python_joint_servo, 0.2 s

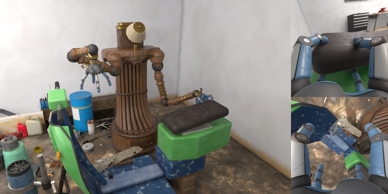R joints 82 114 -72 97 -63 104 113, 561 -520 817, 0 0 -100, 1 100 0, 195, tips 0 -110 179, 109 0 179, 0 109 179, -109 0 179. L joints 87 9 -51 118 -110 55 -100, 700 468 533, 97 -24 -3, -17 -77 61, 114, tips 0 70 178, 66 5 178, -5 -63 178, -63 -5 178. Torso joints 9. Camera 2182 -770 1390, -85 35 -39, 38 92 0
right.servo_j([1.426, 1.991, -1.250, 1.684, -1.101, 1.814, 1.965])
right.gripper.move(0.195)
right.move_thumb(0.000, -0.110, 0.179)
right.move_index(0.109, 0.000, 0.179)
right.move_middle(0.000, 0.109, 0.179)
right.move_ring(-0.109, 0.000, 0.179)
left.servo_j([1.525, 0.152, -0.887, 2.052, -1.928, 0.968, -1.742])
left.gripper.move(0.114)
left.move_thumb(0.000, 0.070, 0.178)
left.move_index(0.066, 0.005, 0.178)
left.move_middle(-0.005, -0.063, 0.178)
left.move_ring(-0.063, -0.005, 0.178)
torso.move(0.009)

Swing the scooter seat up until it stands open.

right.servo_j([1.428, 1.992, -1.247, 1.686, -1.098, 1.815, 1.966])
left.servo_j([1.527, 0.150, -0.886, 2.053, -1.928, 0.971, -1.745])
left.gripper.move(0.099)
left.move_thumb(0.000, 0.044, 0.174)
left.move_index(0.031, -0.003, 0.169)
left.move_middle(0.003, -0.028, 0.168)
left.move_ring(-0.028, 0.004, 0.168)
